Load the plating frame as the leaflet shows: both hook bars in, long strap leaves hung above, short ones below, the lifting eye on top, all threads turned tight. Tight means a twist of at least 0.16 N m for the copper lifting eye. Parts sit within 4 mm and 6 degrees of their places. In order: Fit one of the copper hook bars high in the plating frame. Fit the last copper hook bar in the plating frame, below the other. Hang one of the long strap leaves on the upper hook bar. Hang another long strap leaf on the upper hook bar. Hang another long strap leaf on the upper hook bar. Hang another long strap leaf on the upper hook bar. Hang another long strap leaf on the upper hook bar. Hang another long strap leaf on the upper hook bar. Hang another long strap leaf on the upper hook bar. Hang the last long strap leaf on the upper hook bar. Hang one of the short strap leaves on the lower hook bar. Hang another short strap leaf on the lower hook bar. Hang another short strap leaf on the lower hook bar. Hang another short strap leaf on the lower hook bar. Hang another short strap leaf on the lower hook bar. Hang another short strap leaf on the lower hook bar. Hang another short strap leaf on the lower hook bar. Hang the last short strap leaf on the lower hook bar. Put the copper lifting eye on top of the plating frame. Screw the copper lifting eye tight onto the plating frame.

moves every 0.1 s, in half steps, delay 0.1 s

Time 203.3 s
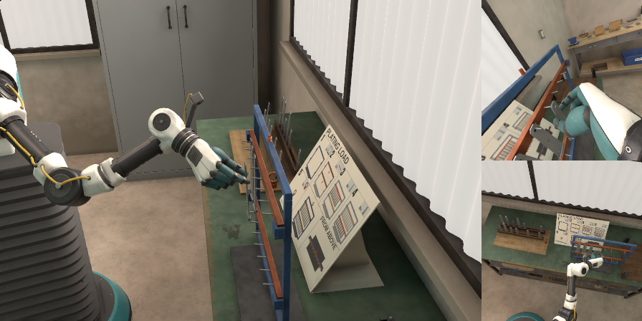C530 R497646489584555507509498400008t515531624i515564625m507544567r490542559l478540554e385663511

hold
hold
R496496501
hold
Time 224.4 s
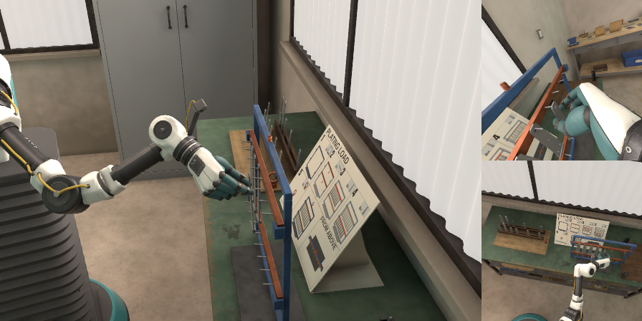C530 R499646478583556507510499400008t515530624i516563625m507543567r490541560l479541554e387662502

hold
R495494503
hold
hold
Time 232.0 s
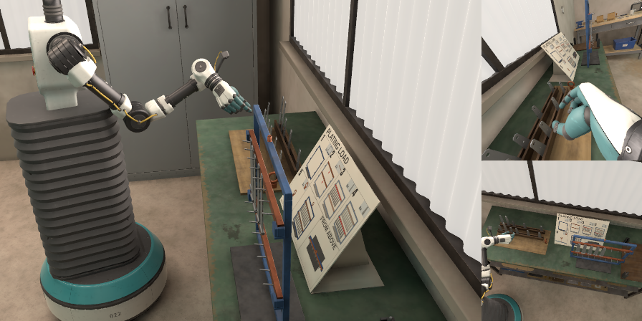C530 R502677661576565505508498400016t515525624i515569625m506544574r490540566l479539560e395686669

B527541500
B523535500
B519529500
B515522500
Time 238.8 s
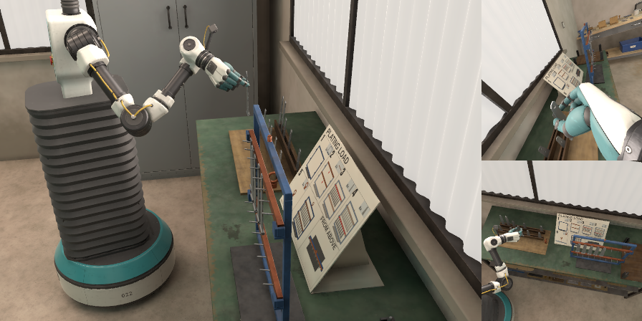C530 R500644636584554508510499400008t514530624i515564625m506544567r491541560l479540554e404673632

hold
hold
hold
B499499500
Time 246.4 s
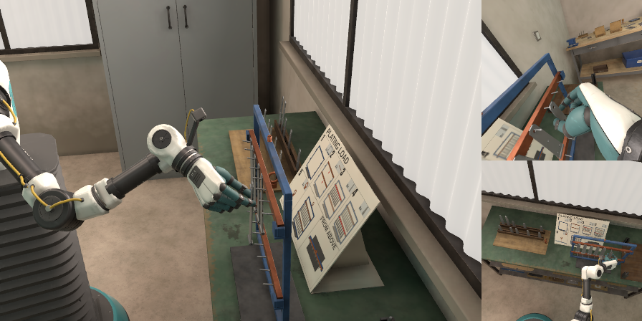C530 R500646466584554507509499400008t514530624i515563625m506544567r490542559l479541554e388662485

R511500505
R511498503
R511498503
hold
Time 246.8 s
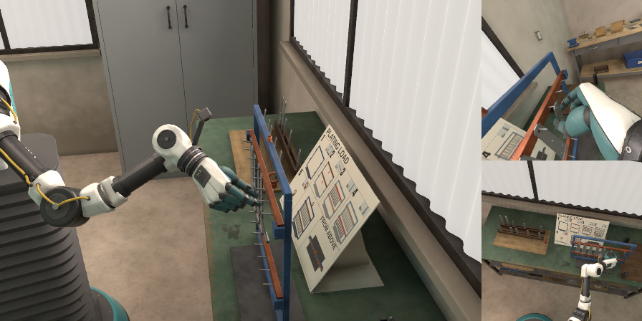C530 R503646467583555507509498400008t514530624i515563625m506544567r490542559l479541554e390663489

hold
hold
R482496499
R470496497
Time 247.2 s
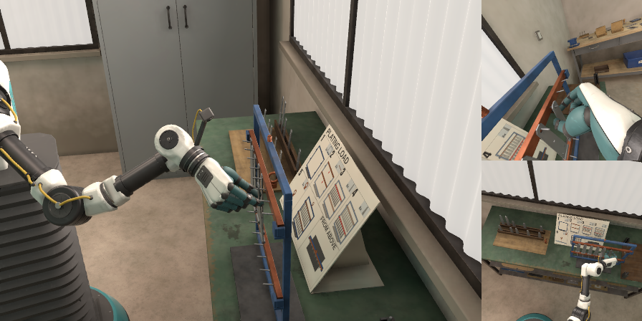C530 R504646467584554507509498400008t514530624i515563625m506544567r490542559l479541554e391663490

R470496497
R481494501
R491496502
hold
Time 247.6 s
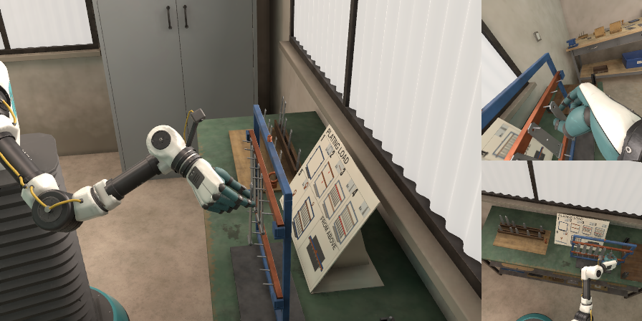C530 R499646466584554507509498400008t514530624i515563625m506544567r490542559l479541554e387663485

hold
hold
hold
hold
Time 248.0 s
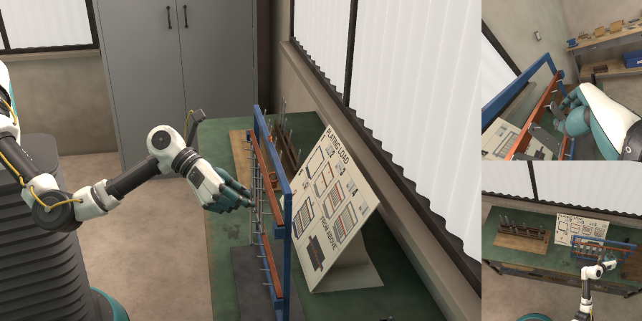C530 R499646466584554507509498400008t514530624i515563625m506544567r490542559l479541554e387663485

hold
R496490501499502502500
R494484500
R496486501501500502500
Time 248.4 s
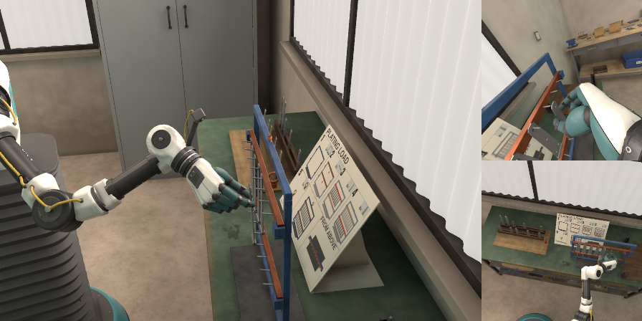C530 R499646466583555506509498400008t514530624i515563625m506544567r490542559l479541554e387663485

R498492499
R500496500500500500500
hold
hold
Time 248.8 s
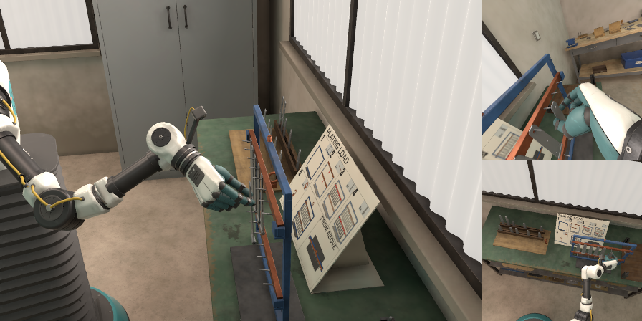C530 R499645466583556507509499400008t514530624i515563625m506544567r490542559l479541554e388662485

hold
hold
hold
hold
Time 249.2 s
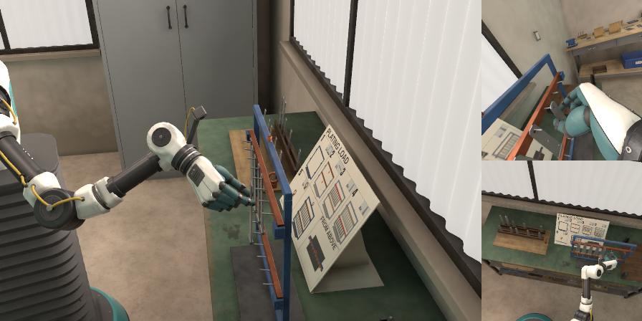C530 R499645466583556506509498400008t514530624i515563625m506544567r490542559l479541554e388662486

R503498503
R509498505
R513500506
R513500504
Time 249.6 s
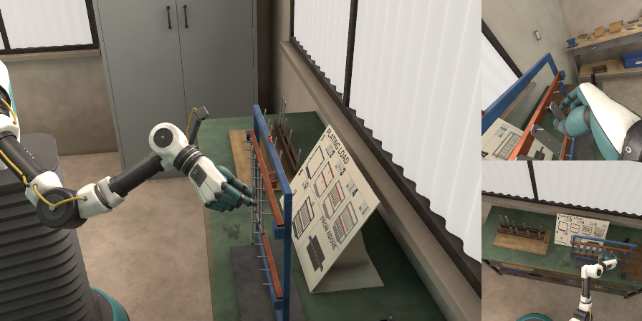C530 R501646467583556507509499400008t514530624i515563625m506544567r490542559l479541554e389662487

R513500504
R511498503
R508496502
R501496502
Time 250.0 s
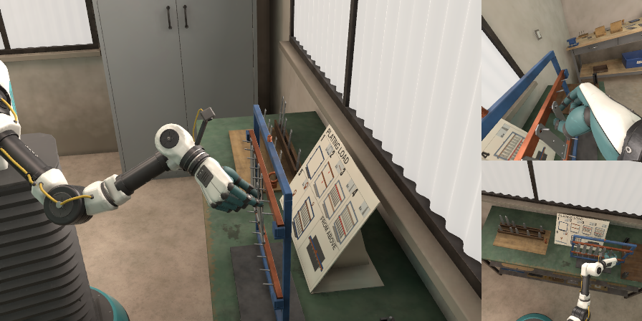C530 R504647467583556506509499400008t514530624i515563625m506544567r490542559l479541554e392663491

hold
hold
R506500502
R514502502
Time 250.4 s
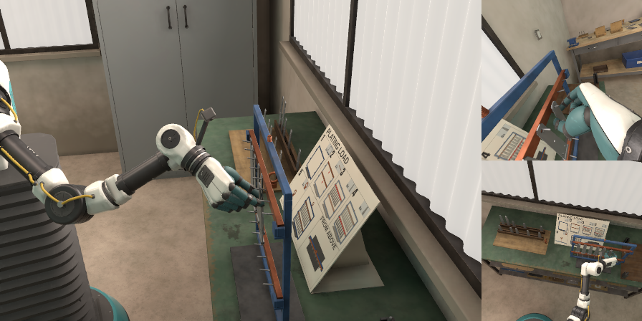C530 R504647467583556506509498400008t514530624i515563625m506544567r490542559l479541554e392663492

R513502504
hold
hold
hold
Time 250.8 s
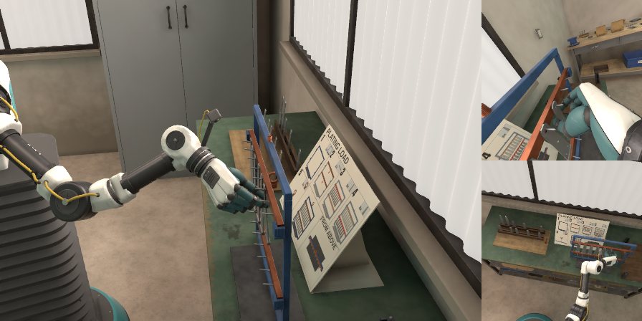C530 R507648467583556506509499400008t514530624i515564625m506544567r490542559l479541554e394662494

Rt501503500i501496499
R498496501t500501500i500499500
Rt500499500i500501500
Rt500497500i500503500
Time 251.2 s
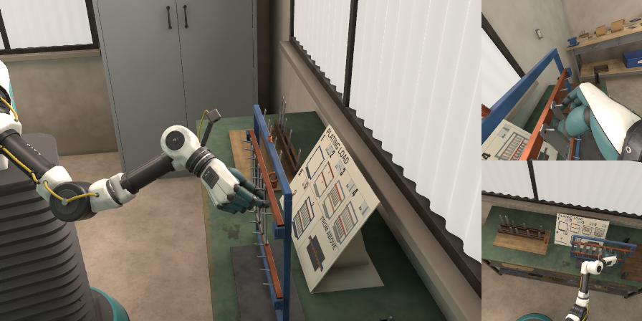C530 R507648467583556506509498400009t514530624i515564626m506544567r490542559l479541554e394662494

Rt500496500i500504500
Ri500504500
Rm500500502r500499503l500499502
Rt501499500m500501503r500499505l500498503
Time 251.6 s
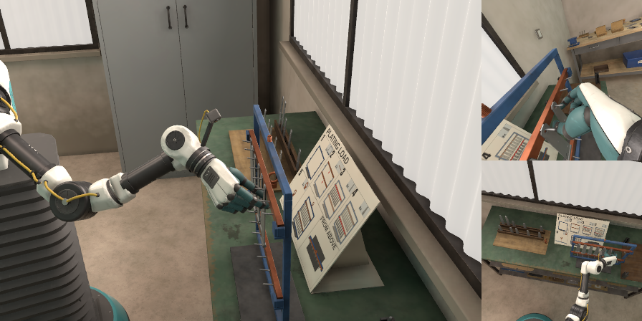C530 R507647467583556506509498400015t514526624i515568626m506544567r490542559l479541554e394662494

R494496500t501499500m500501504
R476492497m500501503r500499503l501499503
R455488497r500500502
R434486499m500500502r500500502
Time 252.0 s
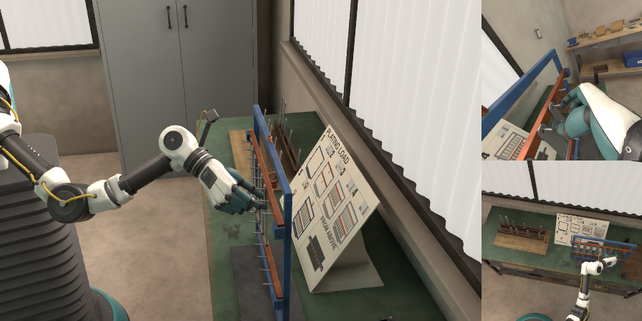C530 R504647467583556506509498400017t515525624i515569626m506545571r490540565l479539558e393663493

R426492509r500500501l500500501
R441506543501500504500
R466522578500500508500m500499501
R484534604501498511500
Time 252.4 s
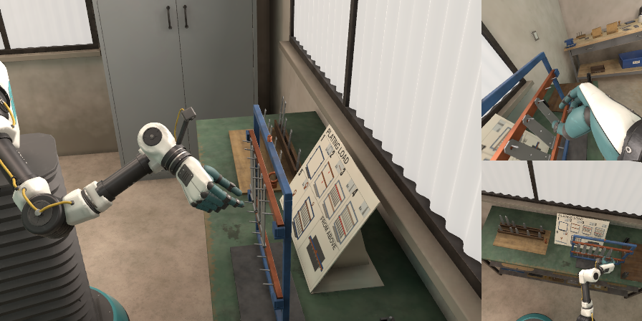C530 R492648471582556506508499400017t515525624i515569626m506545572r490540566l478539559e383663481

R489538614499498510500m500499501
R489540614499500510500m500500501
R487540613499500510500
R488538611499500510500
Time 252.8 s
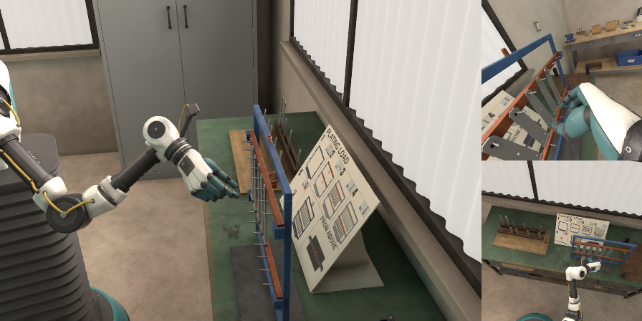C530 R490656492578562506509499400016t515525624i515569626m507544574r490540566l478539559e387675500

R488538611499500510500
R489538614499500510500
R489540614499500510500
R490540612500500508500
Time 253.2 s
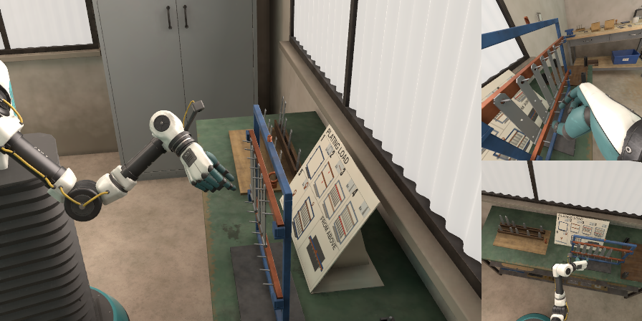C530 R488664514573568506509499400016t515525624i515569626m507544574r490540566l478539559e388682523

R490540612500500508500
R490538610499500510500
R491536606499500510500
R492530583
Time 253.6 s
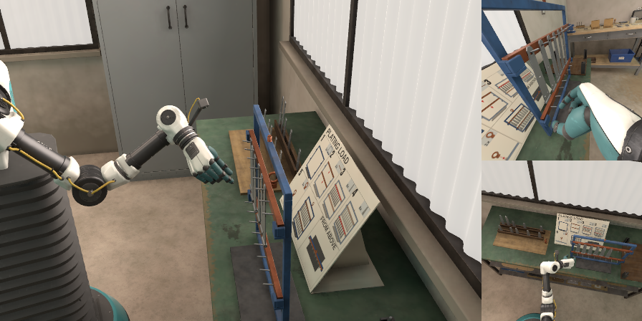C530 R486673535569572505509498400016t515525624i515569626m507544574r490540566l478539559e385683544

R492520560499500504500
R495508530
hold
hold
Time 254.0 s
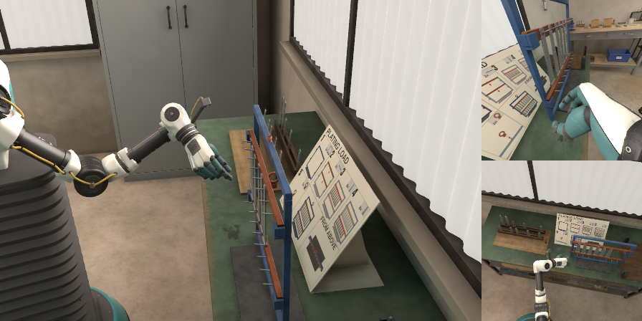C530 R485677546567574504508498400016t515525624i515569626m507544574r490540566l478539559e383682554

hold
R498496501
hold
B502503500
B506508500
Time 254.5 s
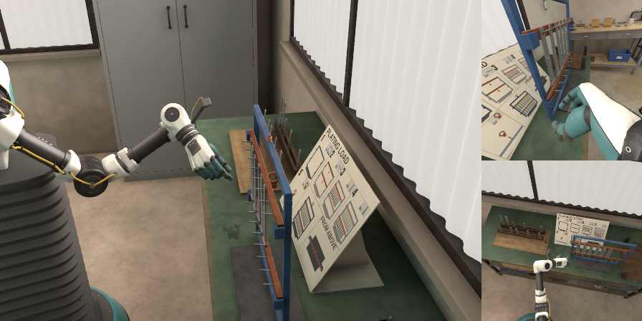C530 R485677546567574504509498400016t515525624i515569626m507544574r490540566l478539559e383682554

B511514500
B515520500
B519526500
B523532500
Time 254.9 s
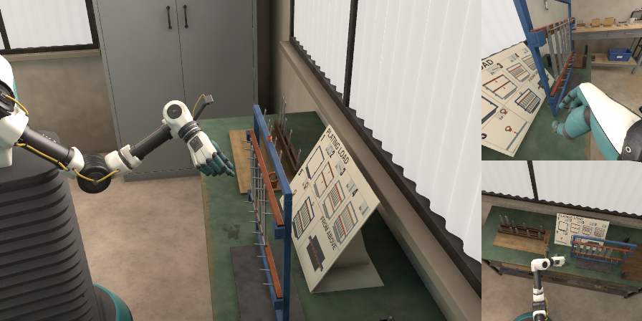C530 R487677552567574505509498400016t515525624i515569626m507544574r490540566l478539559e384682561

B527537500
B531541500
B533544500
B536548500
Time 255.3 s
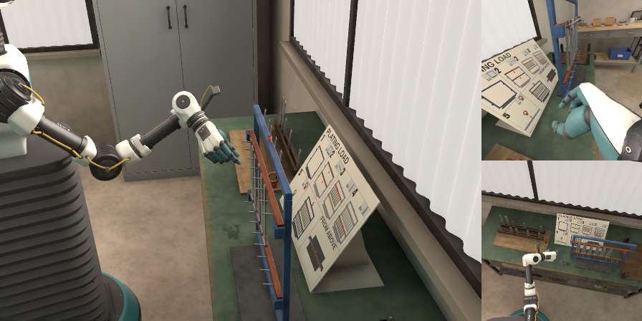C530 R492677570567574504509498400016t515525624i515569626m507544574r490540566l478539559e389682579

B539553500
B540555500
B542556500
B543557500
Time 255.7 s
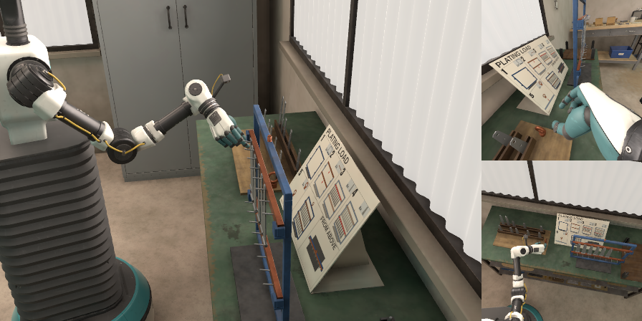C530 R499677597567574504509498400016t515525624i515569626m507544574r490540566l478539559e396682606

B544559500
B543559500
B544559500
B543558501
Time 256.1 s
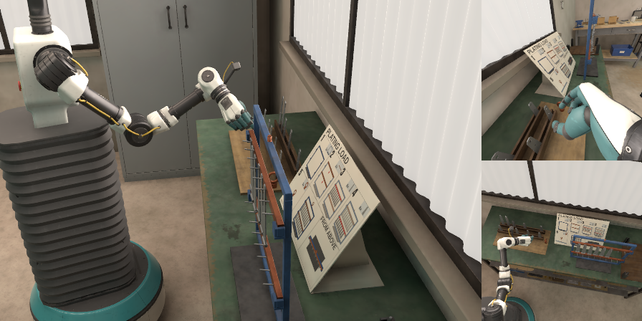C530 R507677626567574504509498400016t515525624i515569626m507544574r490540566l478539559e405682635

B542557500
B540554500
B537550500
B535548500
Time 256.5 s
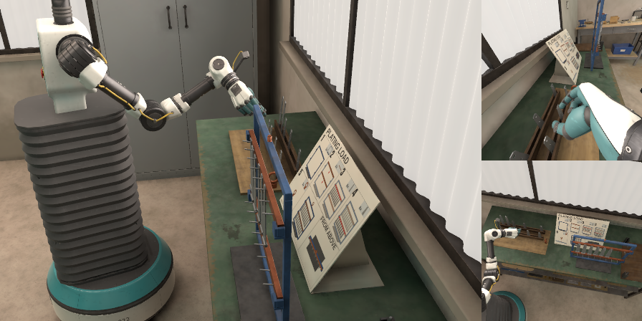C530 R514677653567574504509498400016t515525624i515569626m507544574r490540566l478539559e412682664

B533544500
B530539500
B526534500
B521529500
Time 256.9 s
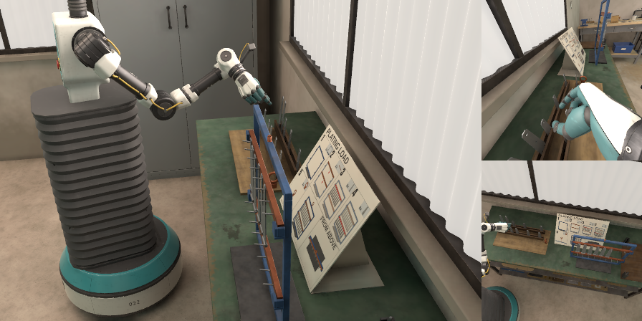C530 R521677676567574504509498400016t515525624i515569626m507544574r490540566l478539559e419682687

B517524500
B513518500
B509512500
B505507500
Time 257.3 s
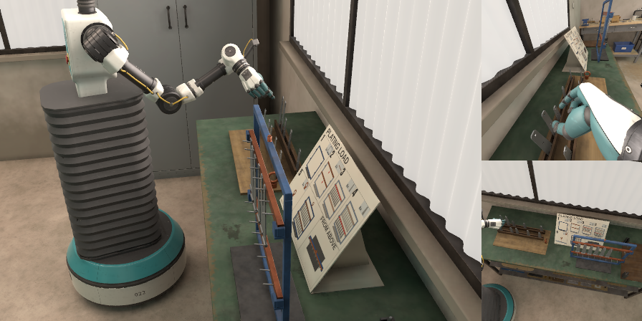C530 R525677691567574504509498400016t515525624i515569626m507544574r490540566l478539559e422682700

hold
hold
R498500499t500499500i500501500
R506516493t500495500i500504500
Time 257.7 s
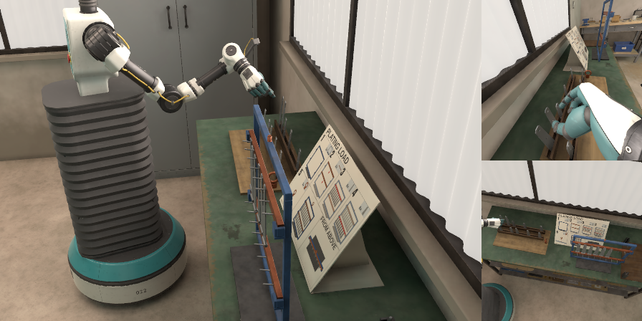C530 R525677693567574504509498400016t515525624i515569626m507544574r490540566l478539559e422682702

R514534488
R531554486
R543562490500498500500t500499500
R543556496
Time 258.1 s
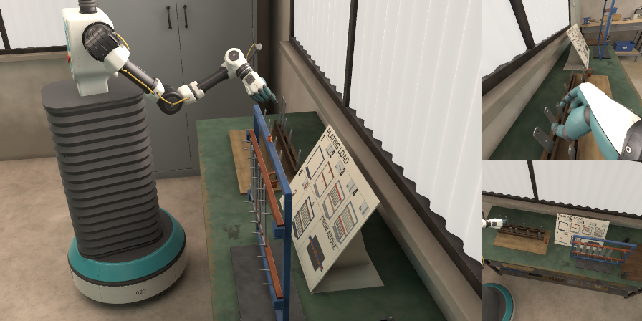C530 R528683691567574504509498400023t515520624i515573626m507544574r490540566l478539559e423682699

R535542500
R520522504
R508508502
hold
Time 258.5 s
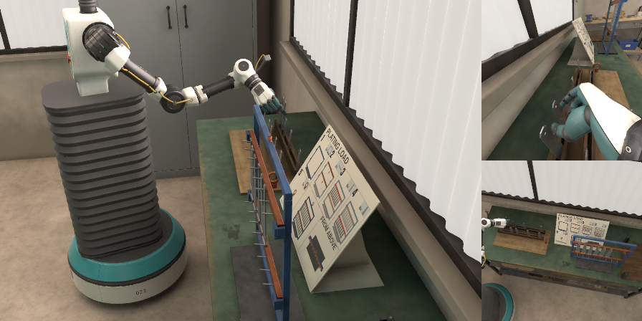C530 R536693691567575505509498400023t515520624i515573626m507544574r490540566l478539559e426680698

hold
hold
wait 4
R498496499t500512500i500488500
R499494498500502500500t500505499i500496499
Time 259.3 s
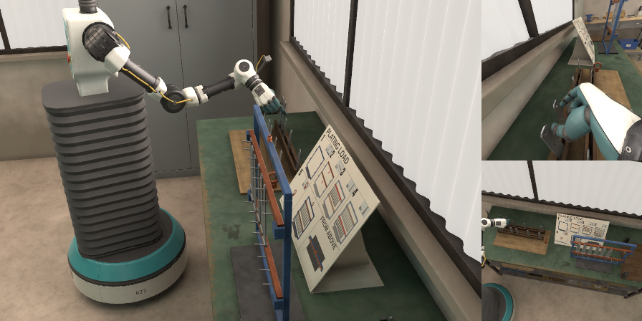C530 R536693691567574505509498400023t515520624i515573626m507544574r490540566l478539559e426680698

Rt500504500i500496500
Rt500504500i500495500
Rt500503500i500496500
Rt500504500i500495500
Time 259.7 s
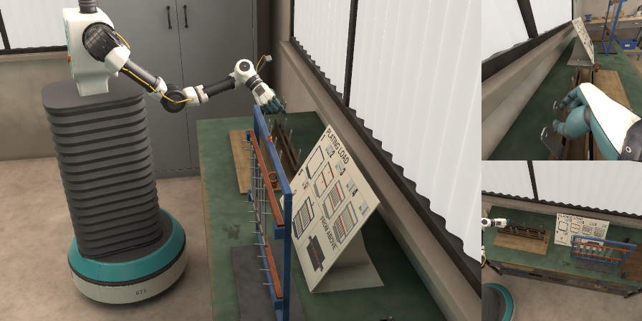C530 R537693690567574504509498400013t515527624i515566626m507544574r490540566l478539559e426680697

Rt500502499i500497499
Rt501505499i501494499m500500498r500500498l501501498
Ri501494498m500500497r500500497
Rt501505499m500500497l501500497
Rm500500497r500500497l500500498
Rt500506499m500500497r500500497l500500498
Rm500500497l500501498
